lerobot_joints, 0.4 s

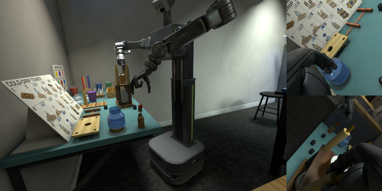R joints 103 67 -109 132 92 -45 -8, 394 -142 1009, 3 -1 -100, 34 94 0, 16, tips 14 23 104, 20 51 106, 6 52 106, -9 35 47, -18 35 43. L joints 100 70 -126 107 77 -27 13, 502 300 905, 0 0 -100, -87 50 0, 65, tips 13 0 105, 20 -78 105, 5 -78 105, -8 -34 55, -18 -33 50. Torso joints 747. Base. Camera 803 832 1032, -49 -84 -24, -85 52 -7
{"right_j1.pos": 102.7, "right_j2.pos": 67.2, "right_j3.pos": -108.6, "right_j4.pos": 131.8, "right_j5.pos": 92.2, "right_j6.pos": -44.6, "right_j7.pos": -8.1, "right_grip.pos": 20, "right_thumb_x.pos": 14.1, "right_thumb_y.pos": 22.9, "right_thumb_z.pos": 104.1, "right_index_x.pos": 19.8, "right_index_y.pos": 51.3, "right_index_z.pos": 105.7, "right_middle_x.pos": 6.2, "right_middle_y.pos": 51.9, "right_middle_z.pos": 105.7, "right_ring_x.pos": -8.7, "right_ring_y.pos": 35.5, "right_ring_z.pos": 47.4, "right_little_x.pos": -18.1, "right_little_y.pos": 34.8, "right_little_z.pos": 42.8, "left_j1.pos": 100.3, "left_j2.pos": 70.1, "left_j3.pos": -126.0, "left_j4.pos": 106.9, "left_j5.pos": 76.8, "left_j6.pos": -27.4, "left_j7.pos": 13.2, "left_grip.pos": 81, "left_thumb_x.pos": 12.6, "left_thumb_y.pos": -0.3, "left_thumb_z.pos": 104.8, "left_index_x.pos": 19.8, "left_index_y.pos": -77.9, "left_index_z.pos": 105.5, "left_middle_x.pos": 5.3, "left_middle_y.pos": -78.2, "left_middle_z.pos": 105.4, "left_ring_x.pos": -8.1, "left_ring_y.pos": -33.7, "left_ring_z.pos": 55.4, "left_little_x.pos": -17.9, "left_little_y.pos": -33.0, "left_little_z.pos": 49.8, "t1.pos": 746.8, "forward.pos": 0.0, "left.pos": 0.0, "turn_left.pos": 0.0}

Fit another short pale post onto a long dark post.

{"right_j1.pos": 102.9, "right_j2.pos": 67.4, "right_j3.pos": -108.3, "right_j4.pos": 132.0, "right_j5.pos": 92.6, "right_j6.pos": -45.2, "right_j7.pos": -8.1, "right_grip.pos": 2, "right_thumb_x.pos": 15.1, "right_thumb_y.pos": 49.8, "right_thumb_z.pos": 93.1, "right_index_x.pos": 17.3, "right_index_y.pos": 36.6, "right_index_z.pos": 100.3, "right_middle_x.pos": 4.7, "right_middle_y.pos": 37.2, "right_middle_z.pos": 99.2, "right_ring_x.pos": -8.7, "right_ring_y.pos": 36.5, "right_ring_z.pos": 46.3, "right_little_x.pos": -17.6, "right_little_y.pos": 34.3, "right_little_z.pos": 43.1, "left_j1.pos": 100.4, "left_j2.pos": 70.3, "left_j3.pos": -126.0, "left_j4.pos": 107.1, "left_j5.pos": 76.7, "left_j6.pos": -27.5, "left_j7.pos": 13.3, "left_grip.pos": 81, "left_thumb_x.pos": 12.6, "left_thumb_y.pos": -0.3, "left_thumb_z.pos": 104.8, "left_index_x.pos": 19.8, "left_index_y.pos": -78.1, "left_index_z.pos": 105.5, "left_middle_x.pos": 5.2, "left_middle_y.pos": -77.8, "left_middle_z.pos": 105.4, "left_ring_x.pos": -8.1, "left_ring_y.pos": -33.8, "left_ring_z.pos": 55.5, "left_little_x.pos": -17.4, "left_little_y.pos": -33.1, "left_little_z.pos": 49.1, "t1.pos": 746.6, "forward.pos": -0.2, "left.pos": -0.1, "turn_left.pos": 0.0}
